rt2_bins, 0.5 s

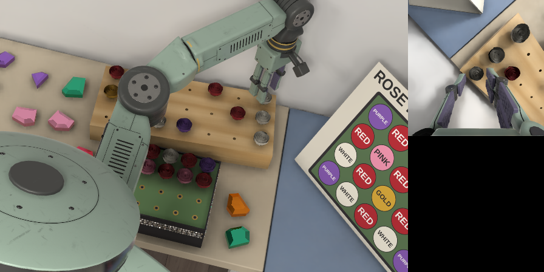R 887 1 106, 0 0 -100, -95 31 0, 42. Base. Camera -137 -300 1261, 56 23 -79, 54 -83 13

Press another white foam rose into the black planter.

0 127 126 109 128 128 128 206 128 128 128
